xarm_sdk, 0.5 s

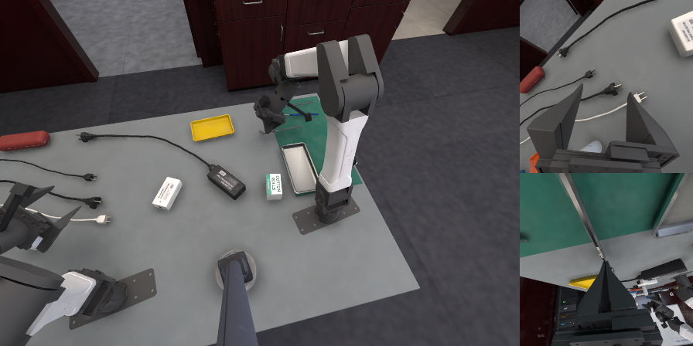R 396 -252 31, 4 55 -83, -99 13 4, 2. L 301 344 120, 69 -32 -65, -71 -49 -51, 75. Camera -96 -25 628, 49 -19 -85, -37 -93 0
right.set_servo_cartesian([396.5, -252.1, 30.8, 177.3, 33.5, -98.8])
right.set_gripper_position(19)
left.set_servo_cartesian([301.2, 344.4, 120.3, -141.9, -34.7, -79.2])
left.set_gripper_position(850)

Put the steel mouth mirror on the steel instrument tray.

right.set_servo_cartesian([386.7, -245.6, 73.9, 177.9, 33.9, -117.9])
right.set_gripper_position(0)
